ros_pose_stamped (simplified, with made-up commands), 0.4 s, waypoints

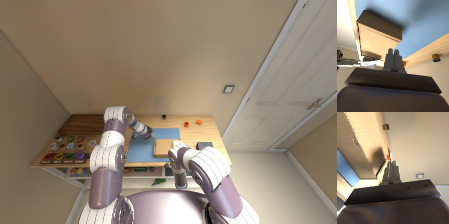R 444 -73 129, 99 0 -16, 16 0 99, 0. L 544 115 141, 13 -47 -87, 96 27 0, 5. Base. Camera 26 1 908, 73 0 -69, 0 -100 0
right_pose: {position: {x: 0.4444, y: -0.0728, z: 0.1288}, orientation: {x: 0.538, y: 0.538, z: 0.458, w: 0.459}}
right_gripper: {position: 0.0004}
left_pose: {position: {x: 0.5438, y: 0.1152, z: 0.1410}, orientation: {x: 0.586, y: 0.769, z: -0.154, w: 0.203}}
left_gripper: {position: 0.0047}
base: {forward: 0.0000, left: 0.0000, turn_left: 0.000}

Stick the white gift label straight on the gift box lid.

right_pose: {position: {x: 0.4594, y: -0.0056, z: 0.1244}, orientation: {x: 0.537, y: 0.543, z: 0.458, w: 0.456}}
right_gripper: {position: 0.0043}
left_pose: {position: {x: 0.5439, y: 0.1152, z: 0.1410}, orientation: {x: 0.586, y: 0.769, z: -0.154, w: 0.203}}
left_gripper: {position: 0.0073}
base: {forward: -0.0001, left: -0.0001, turn_left: 0.000}
